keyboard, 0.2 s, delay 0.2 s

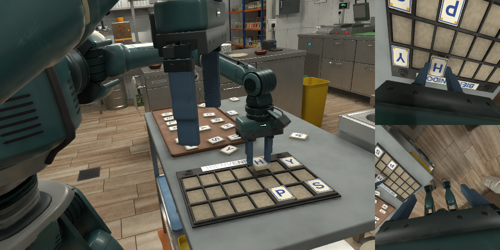R 8 102 302, 0 100 0, -28 0 -96, 110. L 157 363 646, -1 100 0, -98 -1 -19, 39. Base. Camera 404, -3 36 93, 100 9 0

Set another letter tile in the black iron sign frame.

L> f4 x38
